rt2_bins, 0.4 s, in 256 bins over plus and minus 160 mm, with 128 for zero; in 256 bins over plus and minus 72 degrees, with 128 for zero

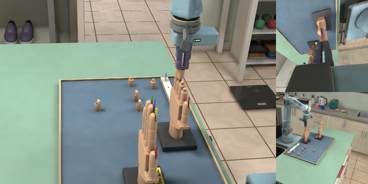R 412 -112 225, 0 1 -100, -100 0 0, 6. Camera 676 782 688, -15 -85 -51, -99 15 5

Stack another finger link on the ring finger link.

0 128 128 119 128 128 128 255
